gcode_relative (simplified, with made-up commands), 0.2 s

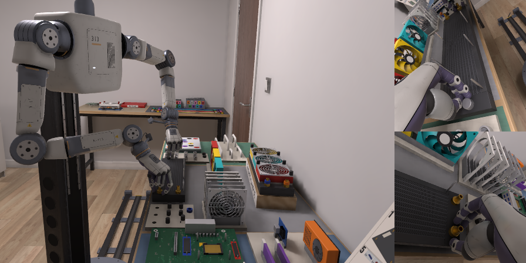R 386 -27 845, 0 0 -100, 100 8 0, 25, tips 13 26 124, 23 66 126, 5 66 125, -10 42 60, -22 40 54. L 242 336 846, 2 -3 -100, -63 78 -4, 0, tips 8 -49 119, 27 -50 125, 10 -56 126, -10 -43 56, -22 -42 51. Base. Camera 888 -906 1299, -37 90 -22, 92 39 3

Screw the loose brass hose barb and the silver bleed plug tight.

T1 G91 G1 X0.4 Y0.3 Z0.4 A-0.1 B0.0 C15.3 S23.8
T1 M100 (thumb) 1.0 2.1 0.0
T1 M100 (index) 0.6 -1.0 -0.1
T1 M100 (ring) 0.1 -1.4 3.9
T1 M100 (little) 0.4 -0.5 1.9
T2 M100 (thumb) 0.4 -1.4 -0.5
